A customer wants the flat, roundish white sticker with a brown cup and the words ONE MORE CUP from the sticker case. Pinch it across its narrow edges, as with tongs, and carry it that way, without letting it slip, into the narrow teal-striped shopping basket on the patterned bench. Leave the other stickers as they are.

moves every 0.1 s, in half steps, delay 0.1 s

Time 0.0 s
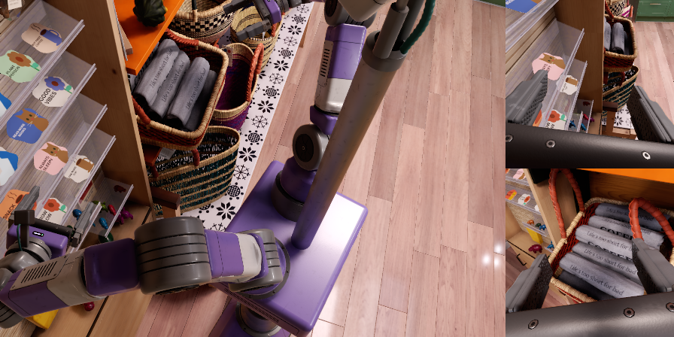C556 R503702508412534467462491592094e567647462 L425699364508533594596523483094e486645314

hold
R497500491501498498500
R492502473501498496500
R482502449502496494500
R475502427504492491500
R469502411505490486500
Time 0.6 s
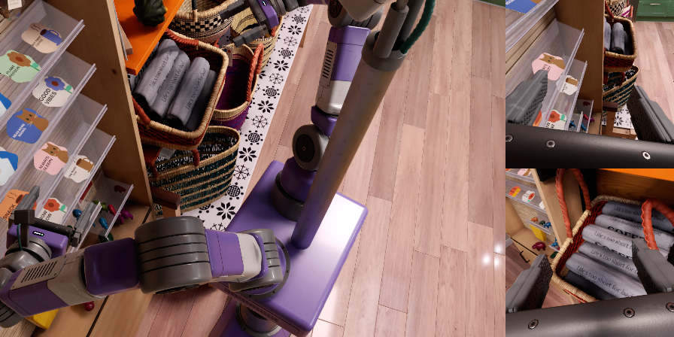C556 R500703500414538465459491591094e568645458 L425699364508533594596523483094e486645314

R467504402505490486500
R467504400505490486500
R465504399505492486500
R463506399505492489500
R463506399505492489500
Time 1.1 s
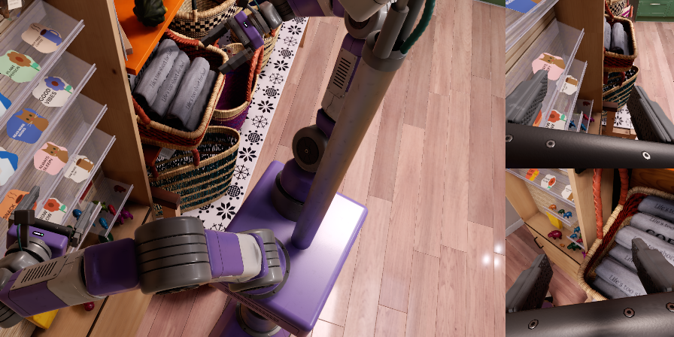C556 R490704472423550460450493587094e575639444 L425699364508533594596523483094e486645314

R463506402503494488500
R462506404503496488500
R460508402504498491500
R457508403503500492500
R456510405503502492500
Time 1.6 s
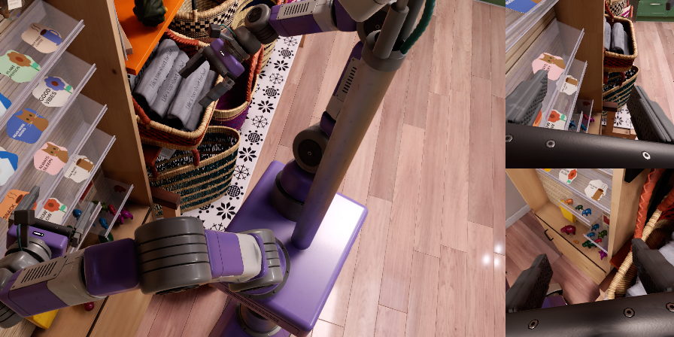C556 R479706444431559459446495584094e579638437 L425699364508533594596523483094e486645314

R454512405502504494500
R451514408501508496500
R450516410499512497500
R443518413498518499500
R439522419496524502500
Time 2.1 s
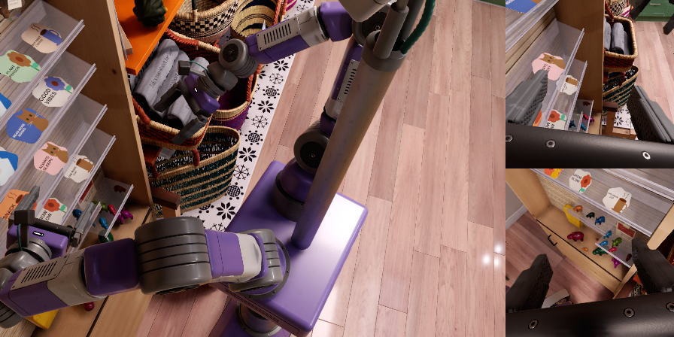C556 R466710418431563466453496588094e574637439 L425699364508533594596523483094e486645314

R443524434497526505500
R452522453495528507500
R458516466493528510500e423518534
R460516480494530513500e417524533
R461520490497534515500e410526521
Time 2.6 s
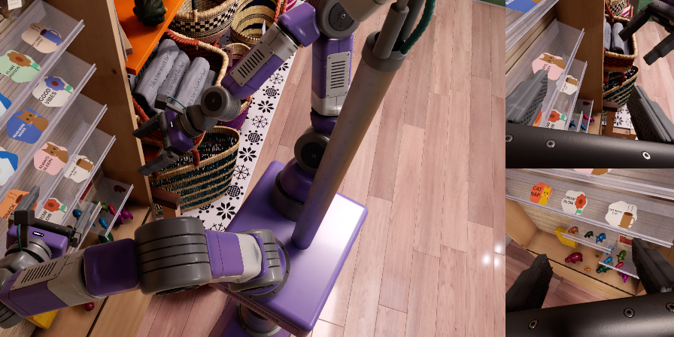C556 R452716404420558482477498597094e554639446 L425699363508533594596523483094e486645314

R465522495499534516500
R469520503498534518500
R470520511499532519500
R467524516501530520500
R453534519504524527500
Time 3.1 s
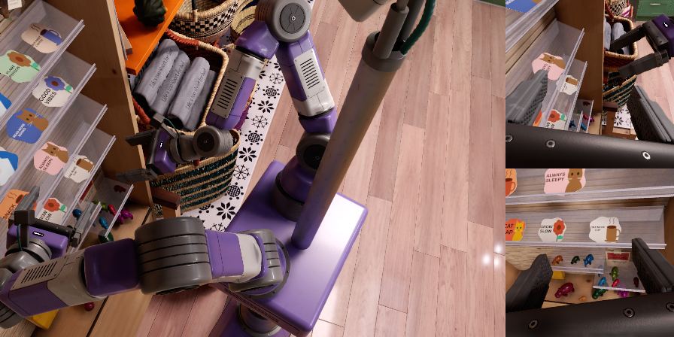C556 R443722404411544508509499600094e529648449 L425699364508533594596523484094e486645314

R442542518506516533500
R434546518508508535500
R434548518508504535500
R434550518510502536500
R437548517511502534500
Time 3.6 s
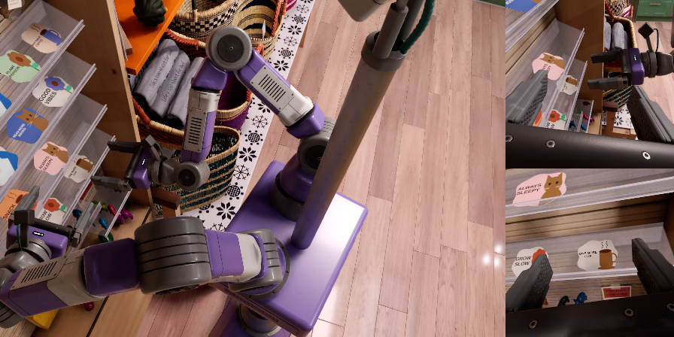C556 R426735409403514520520499598094e502669446 L425699364508533594596523484094e486645314

R440540517508502527500
R445532516506502519500
R457520514503500509500
R469510510501500503500
R483504508
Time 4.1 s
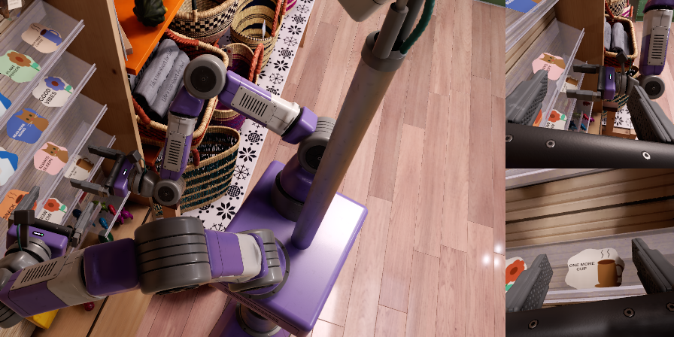C556 R412744412402495521521498598094e490688442 L425699364508533594596523483094e486645314

hold
hold
hold
R499506502
R498512503
R498514503
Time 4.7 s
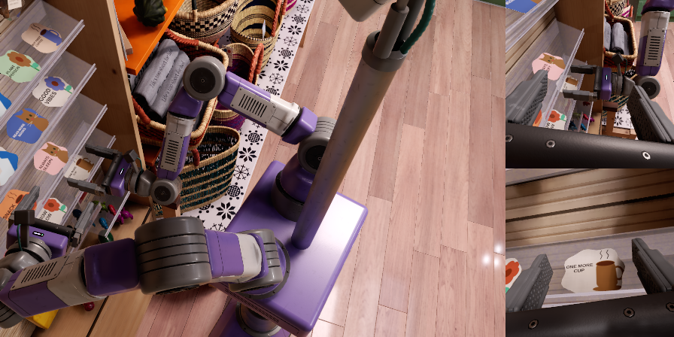C556 R410745413402495521522498598094e489690443 L425699364508533594596523483094e486645314

R496510502
R497508501
hold
hold
R497508501501500498482
Re497500493
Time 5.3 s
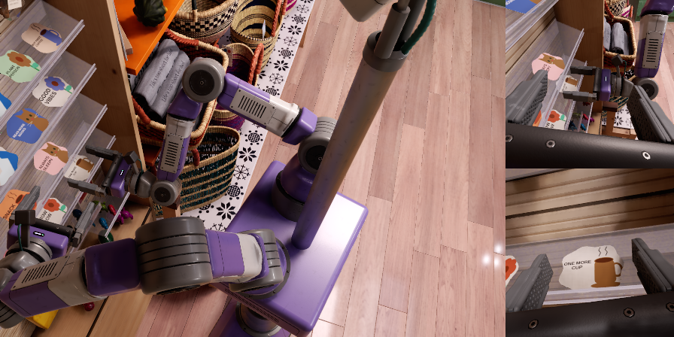C556 R410746414403494522522497598094e489691443 L425699364508533594596523483094e486645314

hold
hold
hold
hold
hold
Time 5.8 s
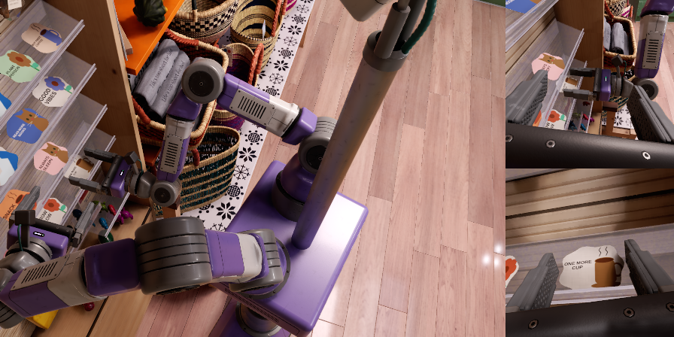C556 R410746413403493522522497598077e488691442 L425699363508533594596523483094e486645314

R496508502499500497500
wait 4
R499504502
R499500502
R499494502
R499488502
R500484500500502500500
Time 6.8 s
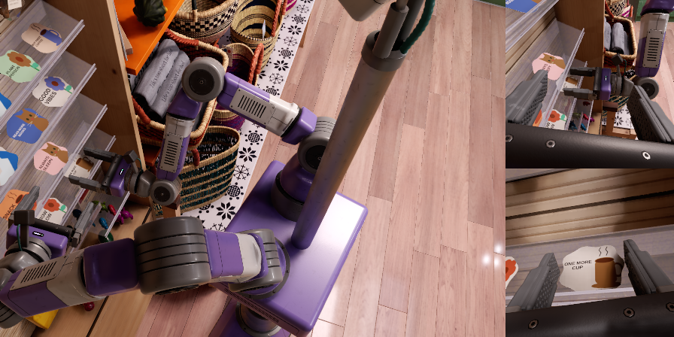C556 R410745414403494522522497598076e489690442 L425699364508533594596523483094e486645314

R503484499497504501500
R512494496497508501500
R522506493497508501500
R523512491497506501500
R521512495499506502500
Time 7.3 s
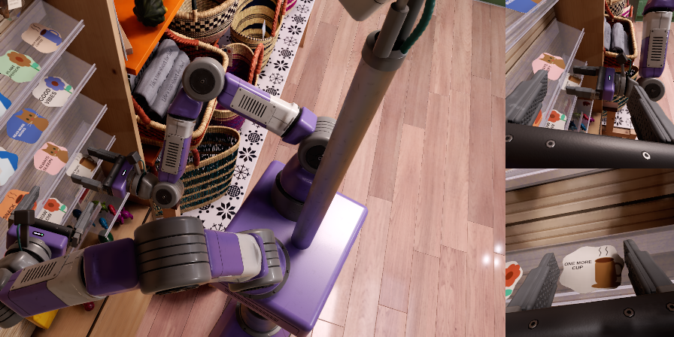C556 R413744413404494527527500596076e489689441 L425699364508533594596523483094e486645314

R512510496
R501508498
R497506501
R497506501
hold
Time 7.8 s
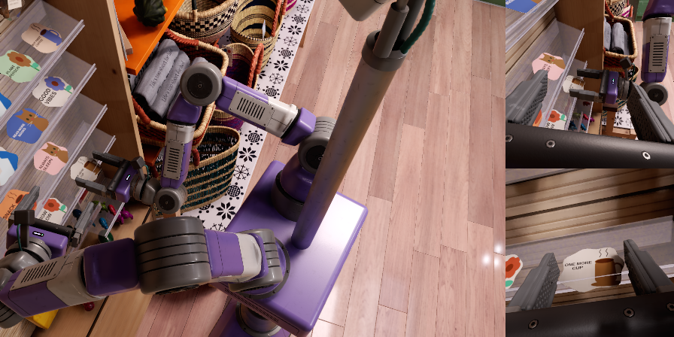C556 R415746412404494529529500596076e488692440 L425699364508533594596523483094e486645314

R500502500
hold
hold
hold
R500504500
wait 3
R499502502498500499510
hold
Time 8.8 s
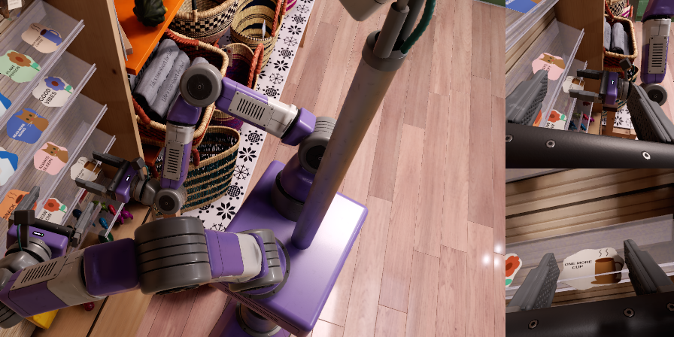C556 R415746412404494529529500596077e487693440 L425699364508533594596523483094e486645314

hold
hold
hold
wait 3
R498498499497500491500
R496500499492502480500
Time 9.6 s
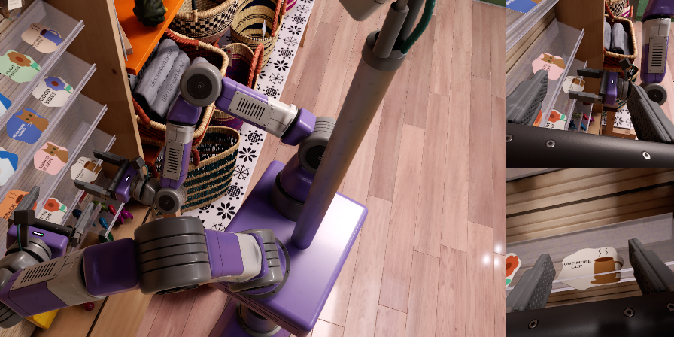C556 R415747412404495529529500596087e488693440 L425699364508533594596523483094e486645314

R493502503490504472500e516462509
R494502505488504468500
R494500501488504468500
R496500502488504468500
R496502502489504473500
